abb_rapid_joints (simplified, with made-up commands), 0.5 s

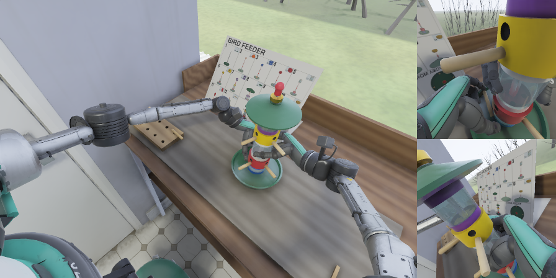R joints 93 21 -128 51 23 53 145, 581 -1 1074, -45 80 -40, 87 49 0, 43, tips 15 16 124, 24 72 125, 6 76 124, -10 43 56, -22 41 51. L joints 69 17 -72 44 109 -49 -10, 625 11 986, -27 -51 -82, -88 48 -1, 54, tips 15 0 125, 15 -96 125, 7 -44 74, -10 -40 66, -21 -39 59. Torso joints 366. Base. Camera 200 -159 1538, 48 47 -74, 69 -73 -1
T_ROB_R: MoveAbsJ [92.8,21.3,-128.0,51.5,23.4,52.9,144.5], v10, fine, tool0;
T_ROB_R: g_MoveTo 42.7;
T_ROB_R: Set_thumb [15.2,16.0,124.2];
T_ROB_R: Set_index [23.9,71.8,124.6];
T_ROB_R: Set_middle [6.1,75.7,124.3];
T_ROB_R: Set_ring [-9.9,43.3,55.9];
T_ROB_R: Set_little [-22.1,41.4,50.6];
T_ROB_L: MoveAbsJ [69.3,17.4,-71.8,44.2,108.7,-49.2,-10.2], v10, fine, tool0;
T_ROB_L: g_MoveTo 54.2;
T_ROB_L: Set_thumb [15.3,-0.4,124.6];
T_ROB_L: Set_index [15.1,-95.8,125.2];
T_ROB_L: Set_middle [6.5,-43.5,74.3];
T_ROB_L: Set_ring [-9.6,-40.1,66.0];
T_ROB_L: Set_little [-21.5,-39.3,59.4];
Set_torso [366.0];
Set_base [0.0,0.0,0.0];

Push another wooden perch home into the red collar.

T_ROB_R: MoveAbsJ [92.7,21.3,-128.0,51.4,23.4,52.9,144.5], v10, fine, tool0;
T_ROB_R: g_MoveTo 27.8;
T_ROB_R: Set_thumb [16.1,63.3,107.1];
T_ROB_R: Set_index [21.3,49.1,117.5];
T_ROB_R: Set_middle [5.7,52.1,114.5];
T_ROB_R: Set_ring [-9.9,42.3,56.5];
T_ROB_R: Set_little [-21.7,41.4,50.6];
T_ROB_L: MoveAbsJ [68.7,19.1,-72.0,47.0,108.2,-48.8,-9.0], v30, fine, tool0;
T_ROB_L: g_MoveTo 50.6;
T_ROB_L: Set_thumb [15.5,-0.7,124.6];
T_ROB_L: Set_index [15.2,-87.8,126.3];
T_ROB_L: Set_middle [6.6,-43.7,73.7];
T_ROB_L: Set_ring [-9.6,-40.0,65.8];
T_ROB_L: Set_little [-21.3,-39.3,59.5];
